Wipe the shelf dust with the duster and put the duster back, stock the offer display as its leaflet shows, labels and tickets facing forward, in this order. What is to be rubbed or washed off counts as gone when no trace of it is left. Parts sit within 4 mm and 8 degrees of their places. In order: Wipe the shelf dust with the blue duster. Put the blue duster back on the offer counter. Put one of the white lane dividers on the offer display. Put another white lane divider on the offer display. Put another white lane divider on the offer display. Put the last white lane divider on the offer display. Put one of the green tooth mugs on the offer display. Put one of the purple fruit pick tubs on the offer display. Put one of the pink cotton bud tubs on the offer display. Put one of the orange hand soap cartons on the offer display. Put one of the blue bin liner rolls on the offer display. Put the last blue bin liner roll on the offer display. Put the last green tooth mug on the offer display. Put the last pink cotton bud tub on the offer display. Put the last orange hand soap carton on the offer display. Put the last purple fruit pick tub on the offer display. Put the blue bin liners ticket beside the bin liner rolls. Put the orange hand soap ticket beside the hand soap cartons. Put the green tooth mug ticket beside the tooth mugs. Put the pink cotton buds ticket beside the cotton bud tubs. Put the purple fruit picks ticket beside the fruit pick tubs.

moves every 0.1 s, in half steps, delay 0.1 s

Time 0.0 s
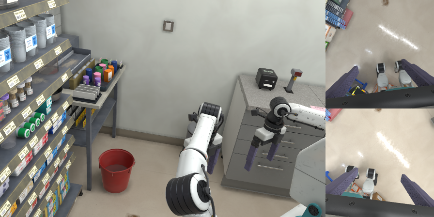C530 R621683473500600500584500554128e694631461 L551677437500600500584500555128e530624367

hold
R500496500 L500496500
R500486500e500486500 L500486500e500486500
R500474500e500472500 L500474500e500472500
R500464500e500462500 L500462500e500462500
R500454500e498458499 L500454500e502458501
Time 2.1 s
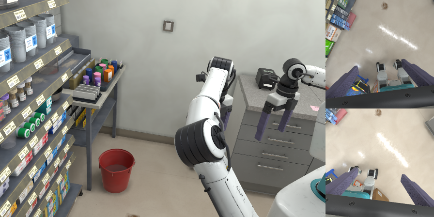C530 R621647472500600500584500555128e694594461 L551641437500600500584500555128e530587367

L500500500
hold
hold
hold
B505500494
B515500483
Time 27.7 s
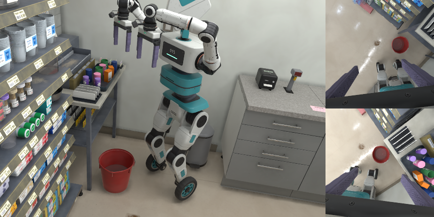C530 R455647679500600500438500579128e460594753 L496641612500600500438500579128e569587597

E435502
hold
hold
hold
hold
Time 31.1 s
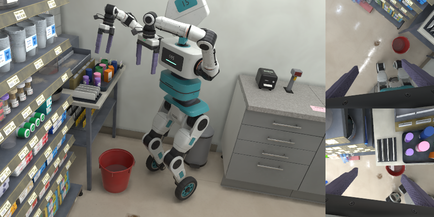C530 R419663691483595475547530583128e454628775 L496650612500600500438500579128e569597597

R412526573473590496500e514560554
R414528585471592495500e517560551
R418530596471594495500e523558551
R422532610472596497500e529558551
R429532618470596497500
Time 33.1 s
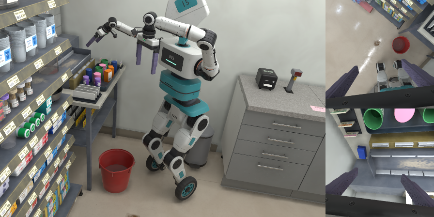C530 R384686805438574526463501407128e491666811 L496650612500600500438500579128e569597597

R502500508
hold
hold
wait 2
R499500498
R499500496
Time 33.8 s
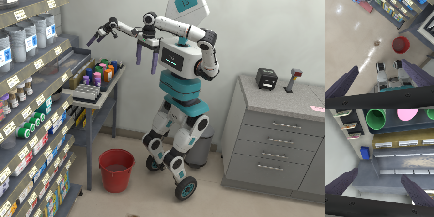C530 R385686807438574527460500408128e492666811 L496650612500600500438500579128e569597597

hold
hold
R499500504500500500460
R492500528501498502460
R489498556501496502460
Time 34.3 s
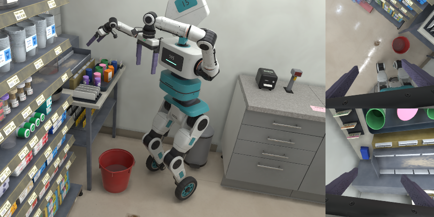C530 R384686808438574527461500408128e492666811 L496650612500600500438500579128e569597597

R491502581501492504460
R493510595502490506461e525516505
R491528594502488508500e524522503
R485550583502488508500e517520501
R476570569502490508500e508520498
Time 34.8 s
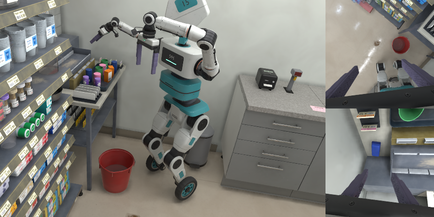C530 R381692833432570521470500405064e497670812 L496650612500600500438500579128e569597597

R469582552502488508500
R463590535502488508500
R457592523501490508500
R456590512501490508500e465520484
R458584505502490506500e457524478
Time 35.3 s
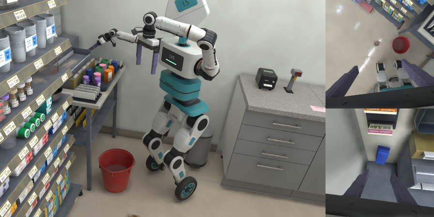C530 R370717843426565514480499402064e492674809 L496650612500600500438500579128e569597597

R465568501501492504500
R472548499501494504500
R484524497
hold
R499500498
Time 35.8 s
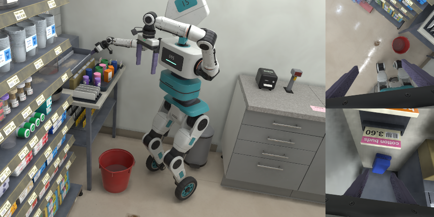C530 R364728843423563512485500401064e485677805 L496650612500600500438500579128e569597597

hold
R500502500
R499514498
R499528498
R500534500
R500532500
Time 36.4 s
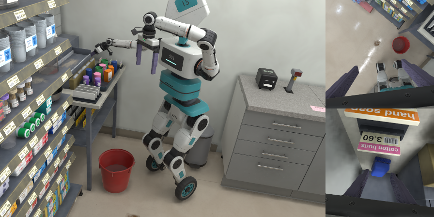C530 R364732843423563512485500401064e484678805 L496650612500600500438500579128e569597597

R500526500
R500518500
R500510500
hold
hold
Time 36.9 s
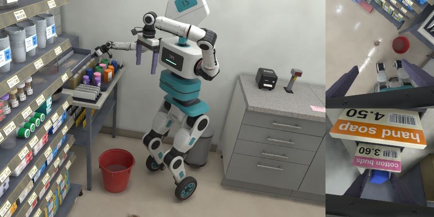C530 R364737843423563512485500401064e482681803 L496650612500600500438500579128e569597597

R500500500500500500466
hold
hold
hold
hold
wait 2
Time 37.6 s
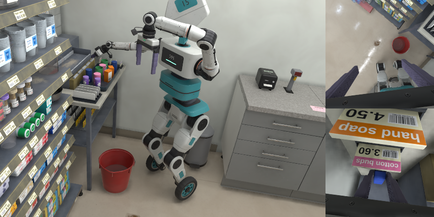C530 R364737843423563512485500401035e482681803 L496650612500600500438500579128e569597597

hold
hold
R502470499
R502436499e516480516
R500412500
R498398501
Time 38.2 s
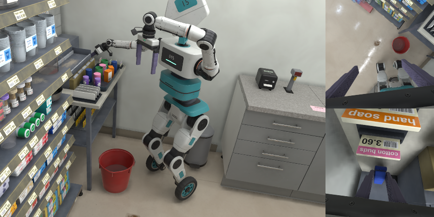C530 R364728843423563512485500401034e485676806 L496650612500600500438500579128e569597597

R499392498500498500500
R499394492e502474508
R496406474e499484504
R491422453
R489444428501498502500
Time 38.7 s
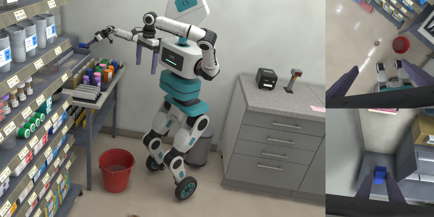C530 R364700839423563511486500401034e486669808 L496650612500600500438500579128e569597597

R487464409
R486488399
R485508396e493498498
R487530403e492504496
R488542418497498499500
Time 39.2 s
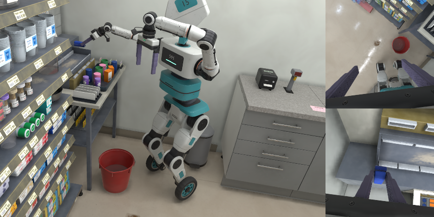C530 R361695816423563511486500401034e486668809 L496650612500600500438500579128e569597597

R493546446
R498540473500498500500
R501522489
R501506497
hold
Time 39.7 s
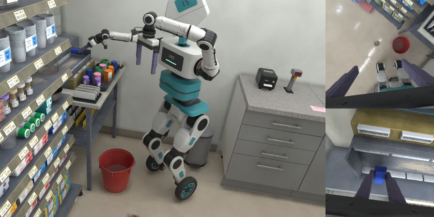C530 R359705802423563510487500401034e485667808 L496650612500600500438500579128e569597597

hold
hold
R497524497
R496544489
R493540466
R493526441
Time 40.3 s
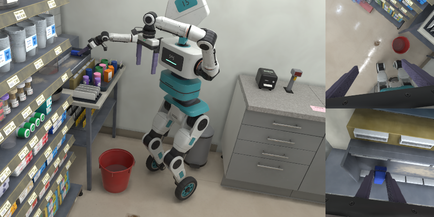C530 R359711801423563510487500401034e484666808 L496650612500600500438500579128e569597597

R491512423e473490488
R490506411e465490482
R488506405e455472479
R487506403
R489506403
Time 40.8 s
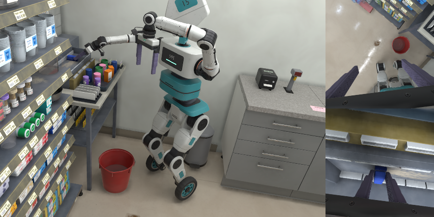C530 R355712777423562510487500401035e473661803 L496650612500600500438500579128e569597597

R488506405
R488506405
R490506404
R490506404
R488506407
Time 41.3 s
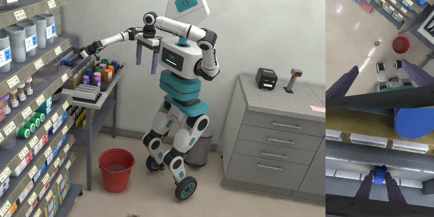C530 R352712751423562510487500401035e459653790 L496650612500600500438500579128e569597597

R488506405
R488506407
R497506421
R507506449
R511506507
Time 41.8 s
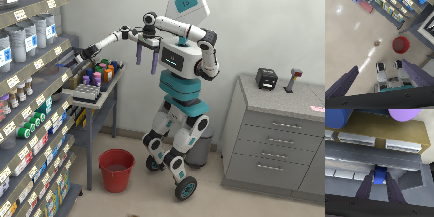C530 R350712728422562510487500401035e449649776 L496650612500600500438500579128e569597597

R513506559
R513506592
R512506601
R511506604
R511506604
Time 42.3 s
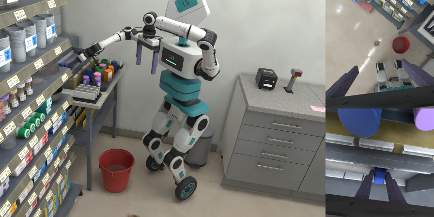C530 R354712745422562509488499401035e460654791 L496650612500600500438500579128e569597597

R513506603
R513506603
R513506603
R513506603
R513506603e552528529
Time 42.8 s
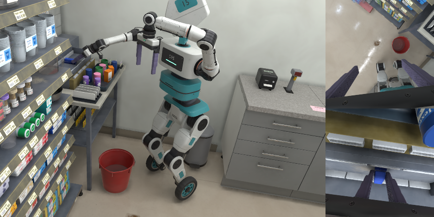C530 R357712771422562509488500401035e475660804 L496650612500600500438500579128e569597597

R513508605e546524525
R514508601e540514520
R514506601e535514516
R512494587
R509480565
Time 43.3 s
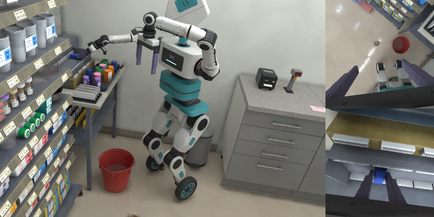C530 R360712797423563509488500401035e486664809 L496650612500600500438500579128e569597597

R506458538
R503450516 L501500497
R499468504
R498490501
hold
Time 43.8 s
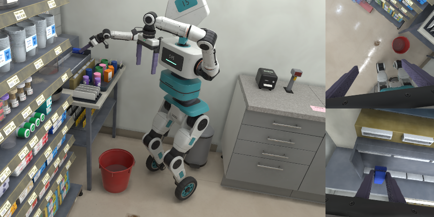C530 R361704804423563510488500401034e487664809 L496650612500600500438500579128e569597597

R501500502
R501496504
R501474504
R502450506
R502440520e497500499
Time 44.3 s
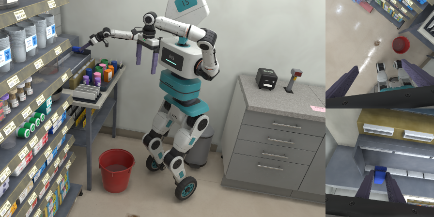C530 R361700805423563510487500401034e487664810 L496650612500600500438500579128e569597597

R503440541e497502499
R506454563e500504500
R509474579500502500500e500506500
R510502587
R510528587
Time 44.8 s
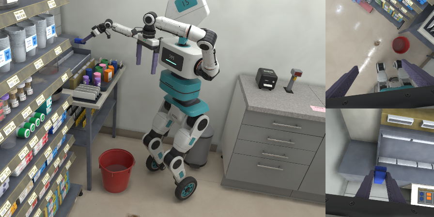C530 R363689823423563510487499401034e487665809 L496650612500600500438500579128e569597597

R509554577
R509570565501502502500
R506582551e504520499
R505590540e498524494
R503592528e496522493
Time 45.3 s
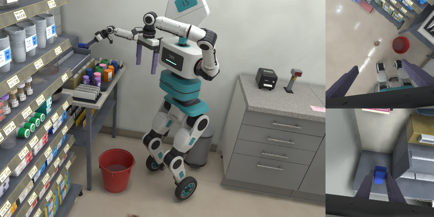C530 R365706839423563510486499401034e489667810 L496650612500600500438500579128e569597597

R504592520500502500500e491524492
R502584514
R502574508
R501562504
R500552500
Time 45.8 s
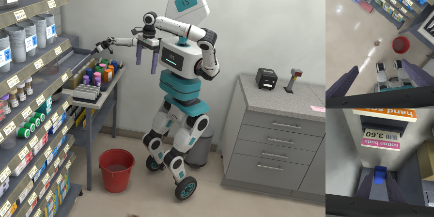C530 R365730843423563511486500401034e486674807 L496650612500600500438500579128e569597597

R500538500
R500526500
R500514500
hold
hold
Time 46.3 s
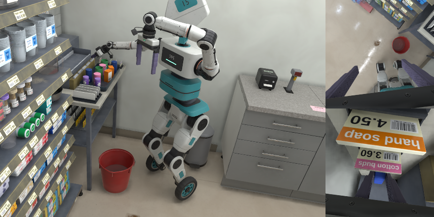C530 R365737843423563511486500401034e483678804 L496650612500600500438500579128e569597597

R502500499500500500530
hold
hold
hold
hold
hold
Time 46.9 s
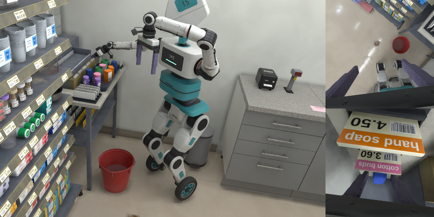C530 R365737843423563511486500401064e484678805 L496650612500600500438500579128e569597597

R500496500
R500474500
R506452498501498497460
R523448493500486494460e522484516 L500500500
R541456489499474490460e525496513
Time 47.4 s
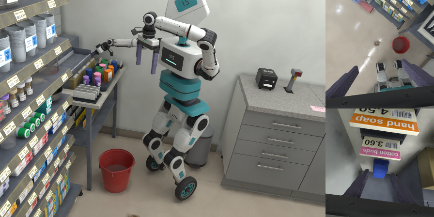C530 R368729842424564508490500400059e487674807 L496650612500600500438500579128e569597597

R549460484500470487464e525496513
R551458475499466485500
R549458469499466485500
R547462464502466487500
R545468458504464486500
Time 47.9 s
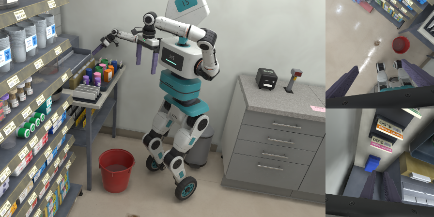C530 R381717835434574486521500402023e493671810 L496650612500600500438500579128e569597597

R544470454504466486500
R540472449504466486500
R539476447504466486500
R536480444504464486500e493492498
R533482445506464487500
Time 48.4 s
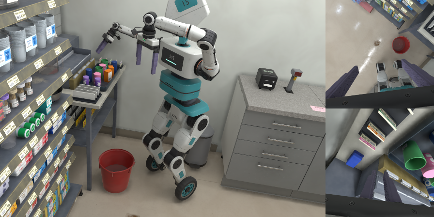C530 R391710823449581472548500412023e494666812 L496650612500600500438500579128e569597597

R530484444506466487500
R527486441508466487500
R525488441509466489500
R524490444510466491500
R524492444510466491500
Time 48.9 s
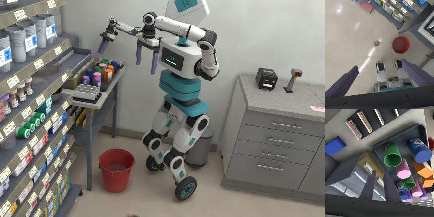C530 R399706808469589466574501433023e492663811 L496650612500600500438500579128e569597597

R521492443510466491500e483496493
R517494444510466492500
R515496444510466492500
R515496444513466494500
R514496445513466496500
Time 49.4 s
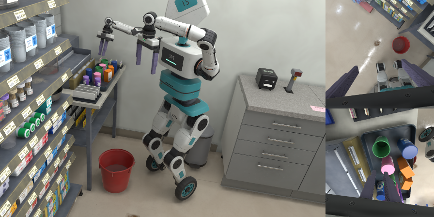C530 R405704790488594470593500464023e486660809 L496650612500600500438500579128e569597597

R514498445513468496500
R512500446511466496500
R512500446511466496500
R509500444514466498500
R507502445514468498500
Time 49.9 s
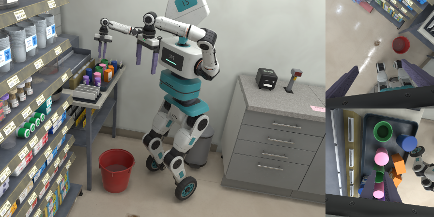C530 R408704776498598479600500492023e481658807 L496650612500600500438500579128e569597597

R505502446513468500500
R505502446513466502500
R505502446513466502500
R503504446513468502500
R501504445511468503500
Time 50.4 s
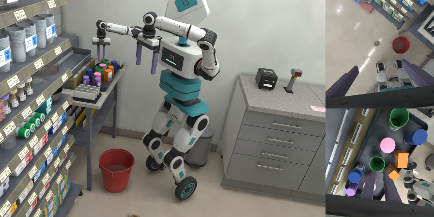C530 R410705759502600494596500527023e471655801 L496650612500600500438500579128e569597597

R501506445512466504500
R501506445513466506500
R500506443511466507500
R498506444511466507500
R496506442511468507500
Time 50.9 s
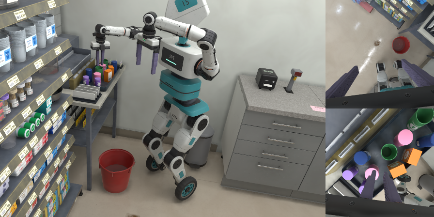C530 R410707744496600506582500557023e463653794 L496650612500600500438500579128e569597597

R495506441511468507500
R495508441509466510500
R495510441508466510500
R495510439508466510500e476490466
R494510437508468512500
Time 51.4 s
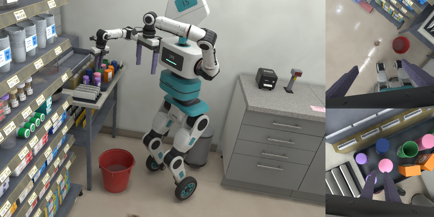C530 R409709727484598512559500581023e454652784 L496650612500600500438500579128e569597597

R491508435506468513500
R494512437506466511500
R493514435504466513500
R493516433504466513500
R491516435504468511500
